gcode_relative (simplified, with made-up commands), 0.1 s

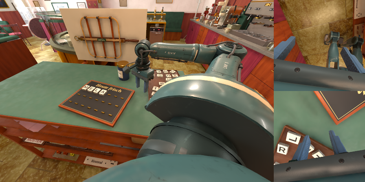R 311 -449 61, 0 0 -100, 98 -19 0, 46. L 310 349 190, 0 0 -100, 0 -100 0, 110. Base. Head -55 40. Camera 78 -70 411, 44 -63 -64, -82 -57 0

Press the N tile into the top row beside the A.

T1 G91 G1 X-16.4 Y-10.9 Z-2.4 A0.2 B0.1 C5.6 S46.1
